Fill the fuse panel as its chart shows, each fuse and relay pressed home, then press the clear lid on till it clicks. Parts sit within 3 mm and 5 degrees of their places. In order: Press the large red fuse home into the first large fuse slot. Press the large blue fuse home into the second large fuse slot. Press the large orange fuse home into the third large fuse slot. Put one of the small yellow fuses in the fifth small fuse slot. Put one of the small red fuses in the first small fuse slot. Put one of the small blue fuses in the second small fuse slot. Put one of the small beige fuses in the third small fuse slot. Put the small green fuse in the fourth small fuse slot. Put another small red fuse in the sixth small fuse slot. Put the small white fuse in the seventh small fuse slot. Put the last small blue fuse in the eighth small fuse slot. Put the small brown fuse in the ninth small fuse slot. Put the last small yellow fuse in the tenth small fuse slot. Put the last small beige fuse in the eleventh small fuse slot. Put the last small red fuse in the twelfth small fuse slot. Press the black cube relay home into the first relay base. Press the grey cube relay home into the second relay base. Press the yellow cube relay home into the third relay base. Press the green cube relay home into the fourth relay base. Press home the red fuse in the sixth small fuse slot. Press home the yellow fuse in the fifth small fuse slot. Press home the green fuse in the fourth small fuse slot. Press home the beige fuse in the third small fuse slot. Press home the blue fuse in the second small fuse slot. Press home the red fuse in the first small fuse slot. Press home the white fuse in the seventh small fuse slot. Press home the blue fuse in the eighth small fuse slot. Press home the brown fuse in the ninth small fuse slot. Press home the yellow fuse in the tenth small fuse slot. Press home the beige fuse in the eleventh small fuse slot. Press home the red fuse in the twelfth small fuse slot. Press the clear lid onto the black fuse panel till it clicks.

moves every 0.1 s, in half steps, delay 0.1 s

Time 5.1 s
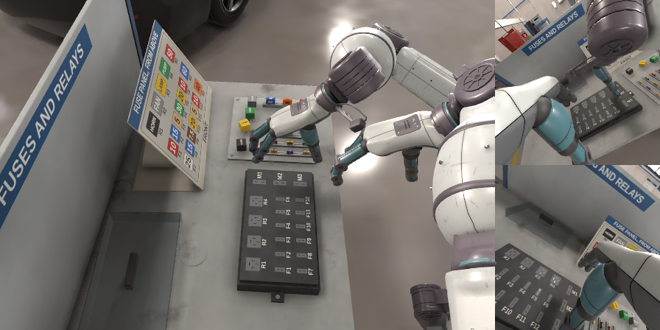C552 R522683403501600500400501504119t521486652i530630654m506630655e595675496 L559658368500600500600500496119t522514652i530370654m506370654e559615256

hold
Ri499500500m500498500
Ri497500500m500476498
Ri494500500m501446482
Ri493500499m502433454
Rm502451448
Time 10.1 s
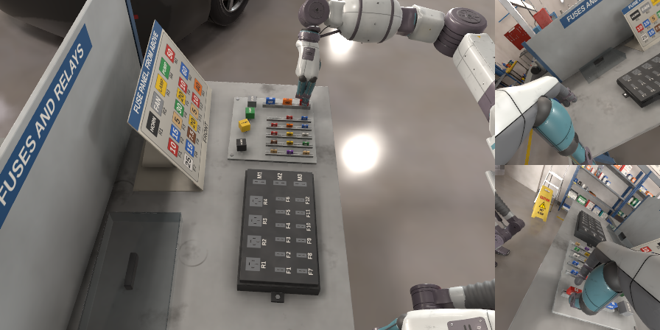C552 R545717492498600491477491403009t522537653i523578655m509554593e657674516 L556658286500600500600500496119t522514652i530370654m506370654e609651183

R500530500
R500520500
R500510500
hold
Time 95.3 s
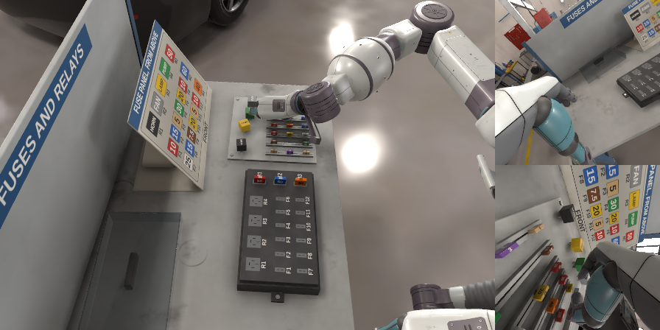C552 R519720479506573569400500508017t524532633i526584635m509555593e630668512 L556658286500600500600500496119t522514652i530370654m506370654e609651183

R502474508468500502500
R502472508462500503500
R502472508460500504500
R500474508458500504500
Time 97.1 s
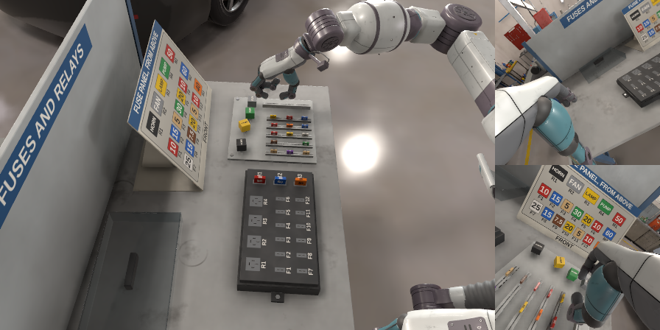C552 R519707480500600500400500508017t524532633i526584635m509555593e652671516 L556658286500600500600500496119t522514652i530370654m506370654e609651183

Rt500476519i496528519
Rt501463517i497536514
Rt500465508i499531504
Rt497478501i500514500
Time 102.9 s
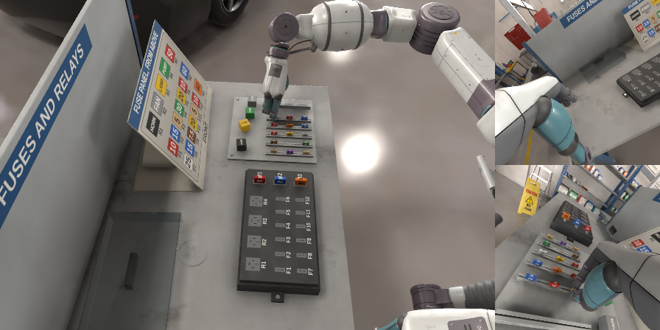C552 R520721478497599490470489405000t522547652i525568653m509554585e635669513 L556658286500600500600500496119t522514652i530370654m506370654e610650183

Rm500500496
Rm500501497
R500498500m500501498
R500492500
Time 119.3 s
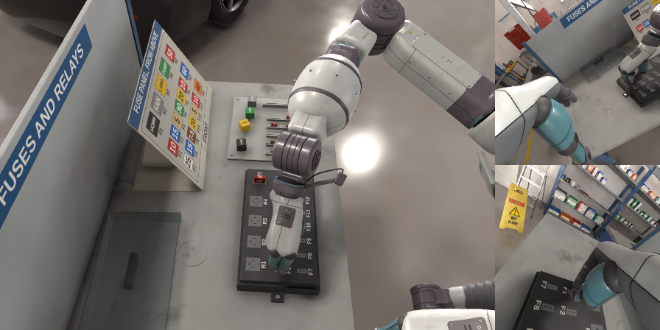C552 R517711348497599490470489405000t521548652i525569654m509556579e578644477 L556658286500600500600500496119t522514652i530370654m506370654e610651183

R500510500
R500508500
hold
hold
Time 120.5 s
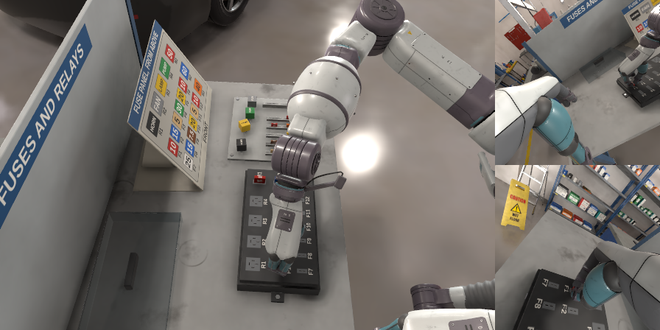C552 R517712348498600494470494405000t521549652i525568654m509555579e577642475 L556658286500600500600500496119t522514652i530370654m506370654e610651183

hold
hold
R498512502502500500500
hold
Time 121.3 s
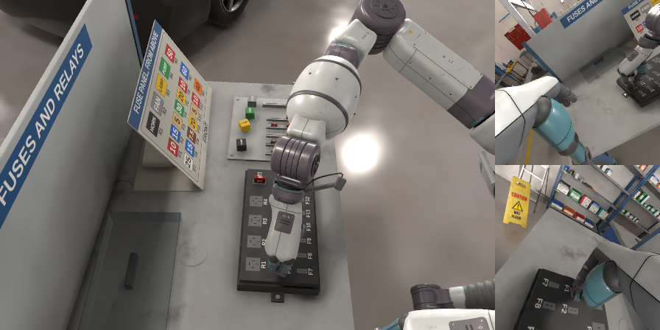C552 R517712348498600496470496405000t521550652i525569654m509555579e576642474 L556658286500600500600500496119t522514652i530370654m506370654e610651183

R500502502492500502500t502508498i501491497
R500498500494498501500t502508498
R500494500496498501500t502507498i501492498
R500492500
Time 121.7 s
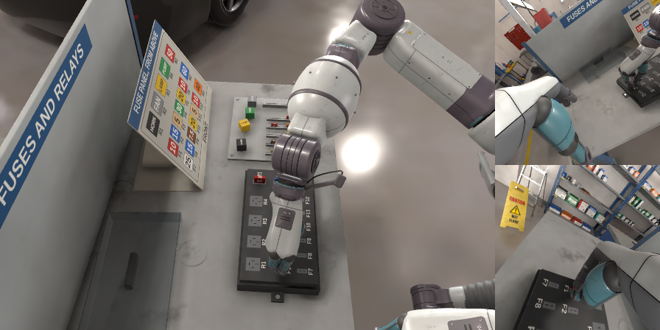C552 R517712348497600491471490405000t521549652i525569654m509555578e578645477 L556658286500600500600500496119t522514652i530370654m506370654e610651183

hold
hold
hold
R498502498t501507498i501493497
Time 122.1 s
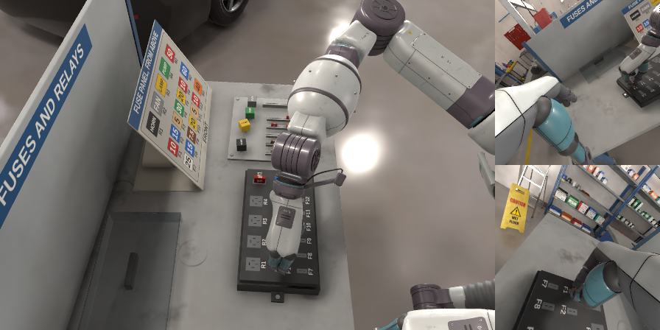C552 R518711348497599490471490405000t522548653i525569655m509555578e578645477 L556658286500600500600500496119t522514652i530370654m506370654e610651183

R498504498
R500508498
R500510500
R500510500
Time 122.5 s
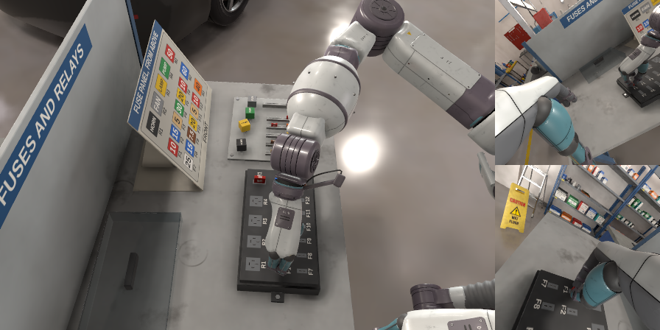C552 R517712348497599490471490405000t521548653i525569654m509555578e578645477 L556658286500600500600500496119t522514652i530370654m506370654e610651183

hold
hold
R500504500
hold
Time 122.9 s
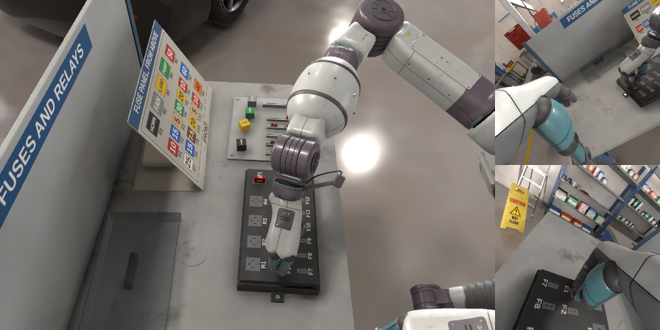C552 R517712348497599490471490405000t521548653i525569654m509555578e577645477 L556658286500600500600500496119t522514652i530370654m506370654e610651183

Rt503512496i502489496m500500501
Rt503516494i502485494
Ri503485494
R498506500504502499500i503484494
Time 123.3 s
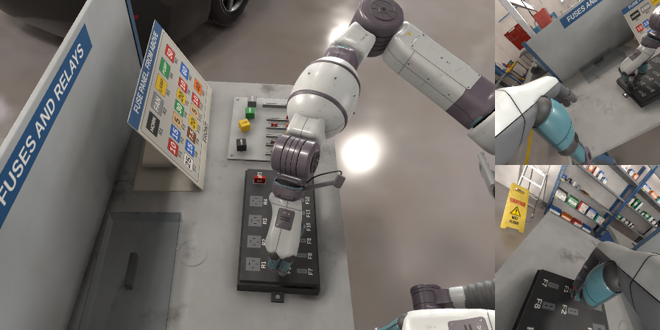C552 R517712348497599490471490405000t521549652i525569654m509555579e577645477 L556658286500600500600500496119t522514652i530370654m506370654e610651183

R498508500506502499500m500500499
R498508498508500498500
R500510498508500498500
R498512500508500498500
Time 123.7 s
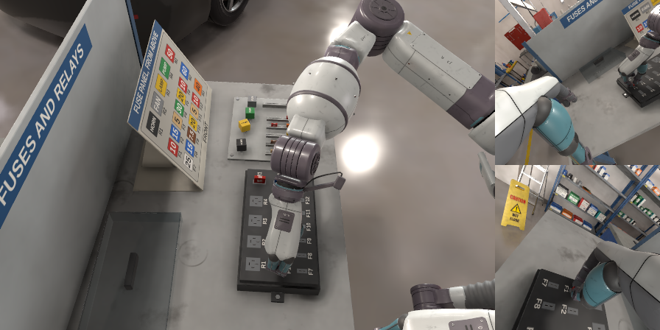C552 R517713348498600494470493405000t521550652i525569654m509555579e577644475 L556658286500600500600500496119t522514652i530370654m506370654e610651183

hold
hold
Rt504518493i503481492
R498512502t504523490i504476489
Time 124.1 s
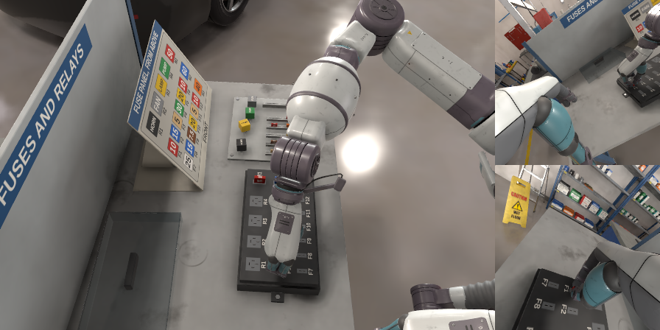C552 R517713348498600496470496405000t521550652i525569654m509555578e576643474 L556658286500600500600500496119t522514652i530370654m506370654e610651183

R498518502t504524490i504475489e497500496
R498524502e497500496
R498524502t505524490
R496522503502500498500
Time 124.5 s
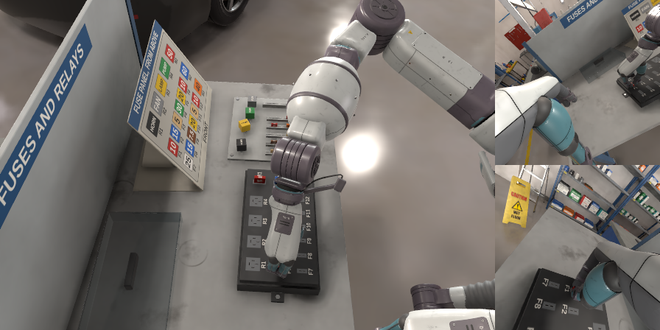C552 R517713348498600496470495405000t521550652i525569654m509555578e576642474 L557658286500600500600500496119t522514652i530370654m506370654e610651183

Rt504524490
hold
hold
R496512503
R498504502
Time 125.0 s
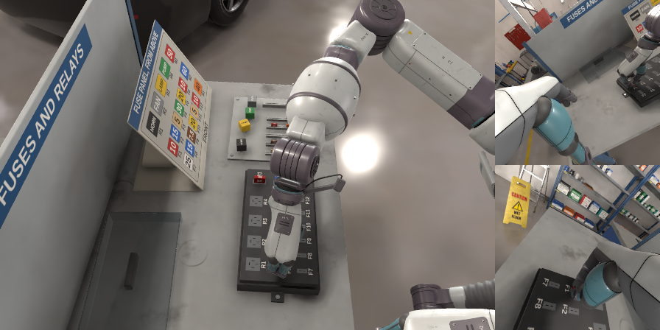C552 R517713348499600496470496405000t521550652i525569654m509555578e576642473 L557658286500600500600500496119t522514652i530370654m506370654e610651183

hold
R498504502
hold
hold
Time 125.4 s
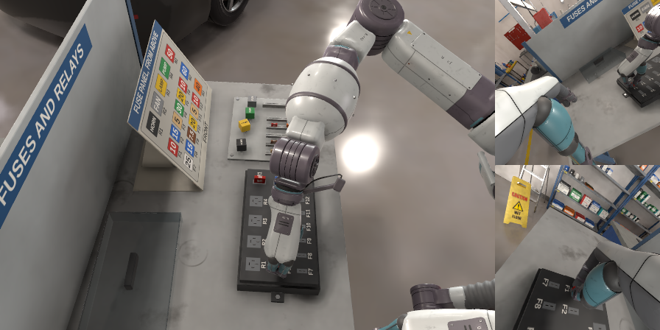C552 R517713348499600496470496405000t521550652i525569654m509555578e576642473 L556658286500600500600500496119t522514652i530370654m506370654e609651183

hold
R500500500
hold
hold
hold
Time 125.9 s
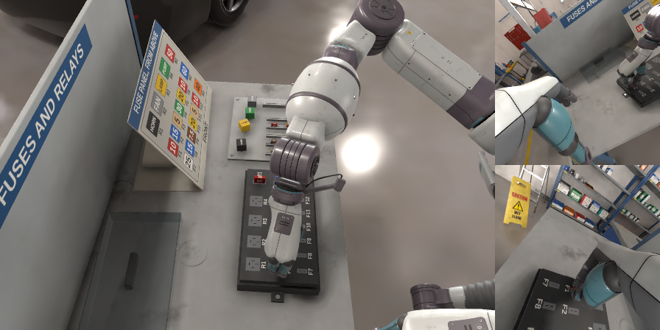C552 R517713348499600496470496405000t521550652i525569654m509555578e576642473 L556658286500600500600500496119t522514652i530370654m506370654e609651183

R500500500
hold
hold
hold
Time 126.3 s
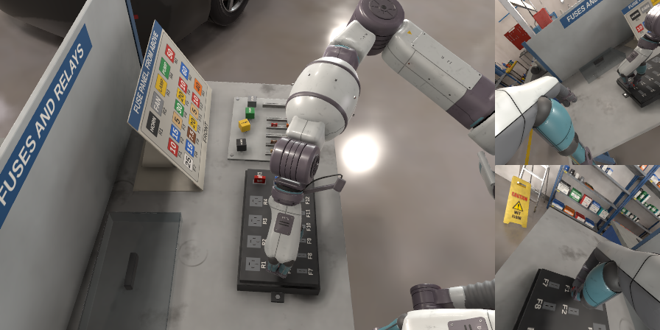C552 R517713348499600497470496405000t521550652i525569654m509555578e576642473 L556658286500600500600500496119t522514652i530370654m506370654e609651183

Rt503518493i503482493
Rt501505498i501495498
Rt500499500i500501500
hold
hold
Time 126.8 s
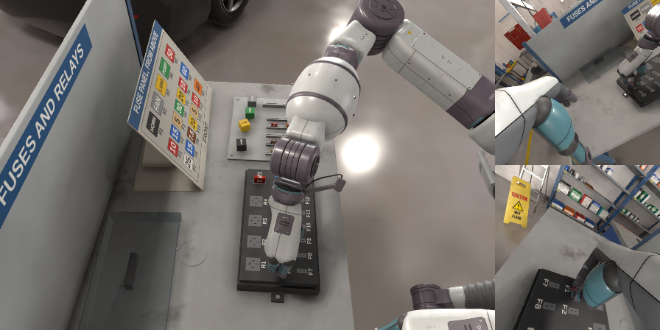C552 R517713348499600497470496405000t520548652i525570654m509555578e576642473 L556658286500600500600500496119t522514652i530370654m506370654e610651183

Rt500499500i500501500
Rt501498500i500502500
hold
hold
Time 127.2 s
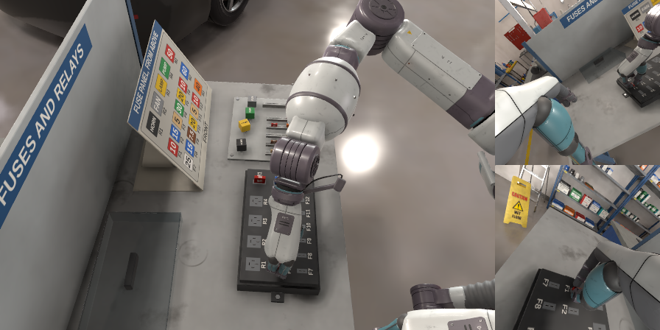C552 R517713348499600497470496405000t521546652i525572654m509555578e576642473 L556658286500600500600500496119t522514652i530370654m506370654e610651183

Rt500497500m500499503
R500498500i499501500m500499505
R498490500t500497501m500499510
R497478505t500498501i499502501m499501507
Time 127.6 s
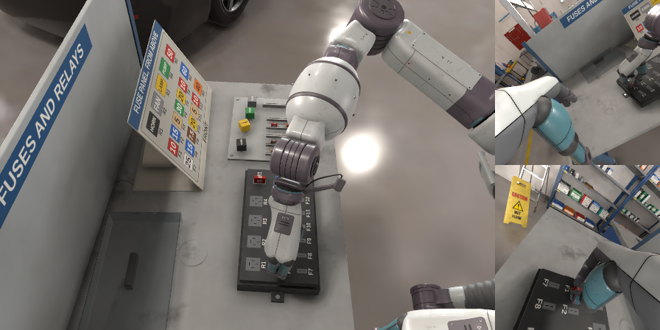C552 R517713348499600497470497405000t521544652i524573654m509554582e576642473 L556658286500600500600500496119t522514652i530370654m506370654e610651183

R500460512t501498501m500500504
R503452524500502500500i500501500m500500503
R509460545500504500500m500500503e538490535
R513478567500508500500e551500551
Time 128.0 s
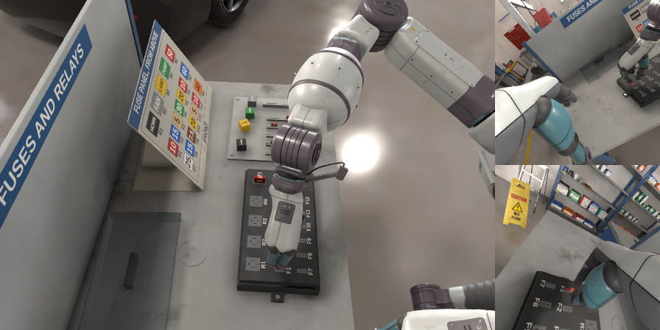C552 R518704352499600497469496405002t522542653i524575655m509554590e580640477 L556658286500600500600500496119t522514652i530370654m506370654e610651183

R516492591498510500500m500500503e568508566
R519498604498510500500e576528575
R521500614498510500500m500500502e581554580
R521500616498510500500
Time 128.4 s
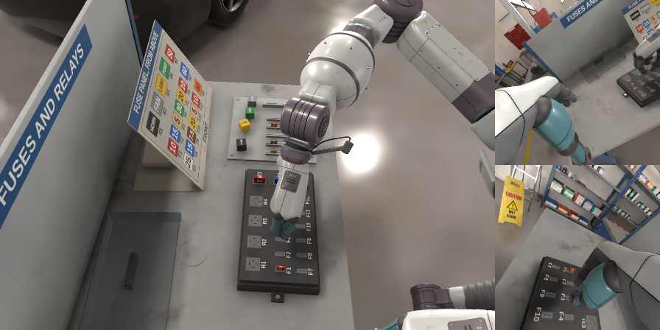C552 R521703369498600495463495407002t522542653i524575655m509554592e591642488 L556658286500600500600500496119t522514652i530370654m506370654e610651183

R521502616500512498500
R521500616500512498500
R523498616500512500500e596536554
R521500616500512500500e597532548
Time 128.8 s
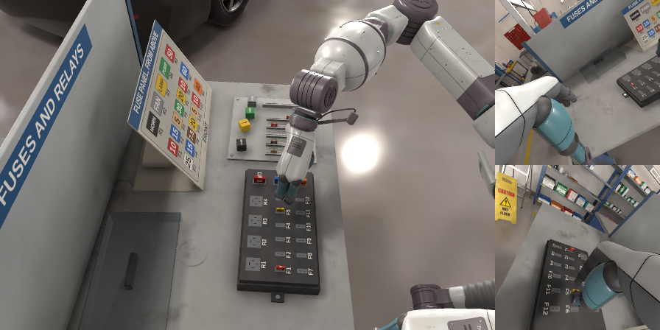C552 R526703393497600494456493411003t522542653i524575655m509554593e609653502 L556658286500600500600500496119t522514652i530370654m506370654e610651183

R521500616500512500500
R519500617498510498500
R519500618498510500500
R521500618500512500500
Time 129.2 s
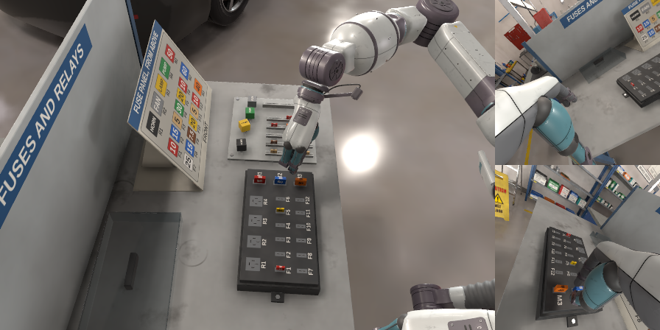C552 R531703419496600493448491415003t522542653i524575655m509554593e634663512 L556658286500600500600500496119t522514652i530370654m506370654e610651183

R521500616500512500500
R521500616500512500500
R519500617500512500500
R519500617500512500500
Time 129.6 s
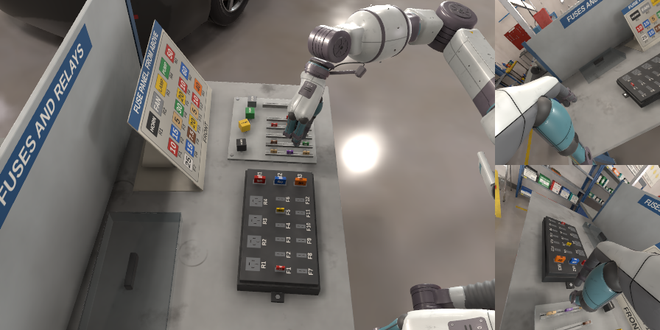C552 R535703440494600492442490419003t522542653i524575655m509554593e647669515 L556658286500600500600500496119t522514652i530370654m506370654e610651183

R521500614500510500500
R520504612500510500500
R517516597500510500500
R512532573500508498500
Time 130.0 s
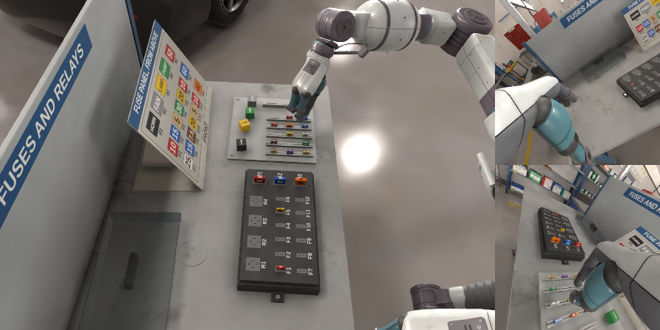C552 R539704462493599492436489424003t522542653i524575655m509554593e661675516 L556658286500600500600500496119t522514652i530370654m506370654e610651183

R506542542
R502538520502502500500
R501524506
hold
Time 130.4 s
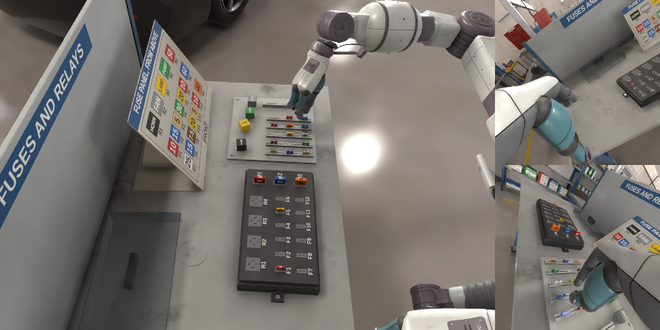C552 R541711470493599492434489426003t522542653i524575655m509554593e667677516 L556658286500600500600500496119t522514652i530370654m506370654e610651183

R500500498
hold
hold
hold
R502504500500492500500
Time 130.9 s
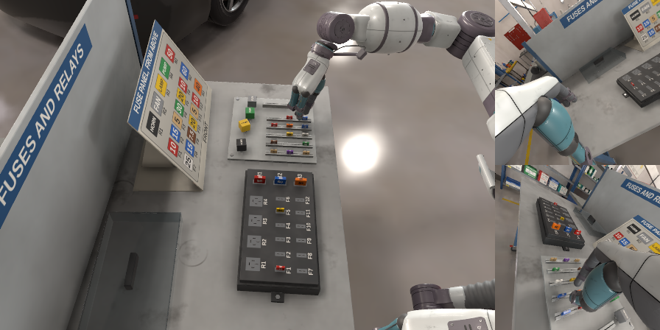C552 R541712470493599492434490426003t522542653i524575655m509554593e667677516 L556658286500600500600500496119t522514652i530370654m506370654e609651183

R505506497500484500500
R507512496500474500500
R509516494500468500500
R509518494500464498500
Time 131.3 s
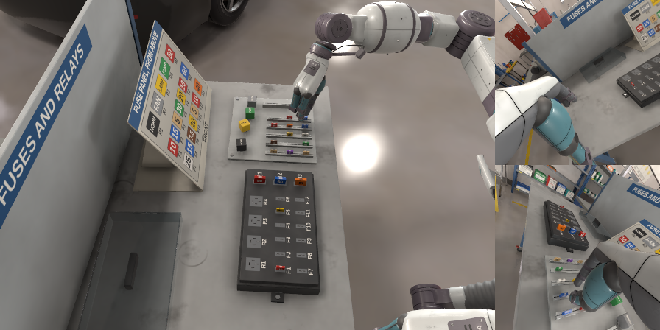C552 R542713470493599492442489419003t522542653i524575655m509554593e666676516 L556658286500600500600500496119t522514652i530370654m506370654e609651183

R509516494500464498500
R507518495500466498500
R507522495500472498500
R503528495502484498500
